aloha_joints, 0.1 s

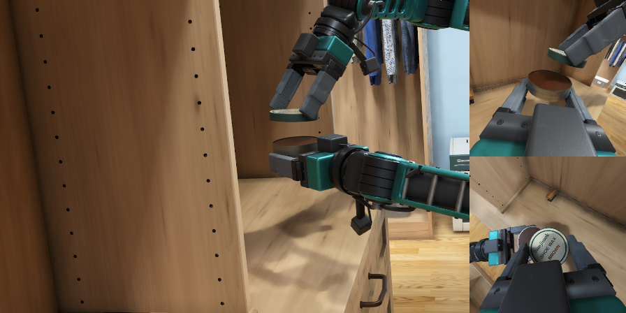R joints 105 1 -90 70 -94 60 -151, 556 151 221, 45 45 -77, 71 -71 0, 80. L joints 26 60 -32 107 134 -16 -70, 545 204 147, 71 -71 0, -71 -71 0, 74. Torso joints 242. Camera 290 1395 416, 28 -94 -21, -96 -27 -10
[0.448, 1.044, -0.550, 1.863, 2.330, -0.273, -1.215, 0.79, 1.841, 0.017, -1.571, 1.223, -1.634, 1.042, -2.636, 0.85, 0.242]

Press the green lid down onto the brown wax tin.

[0.450, 1.044, -0.552, 1.864, 2.330, -0.273, -1.214, 0.64, 1.836, -0.070, -1.582, 1.184, -1.677, 1.004, -2.568, 0.64, 0.242]
